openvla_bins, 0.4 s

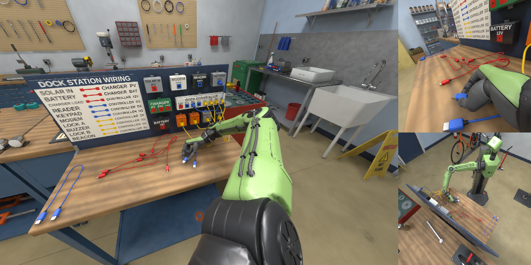R -66 137 710, -34 94 -11, -89 -28 37, 2, tips 16 36 124, 17 61 126, 7 45 63, -10 43 56. Base. Head -60 36. Camera 546, 0 -81 -58

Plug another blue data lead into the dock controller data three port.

79 84 117 130 141 154 1 128 129 128 129 127 127 128 128 128 128 128 128 128 128 128 128 128
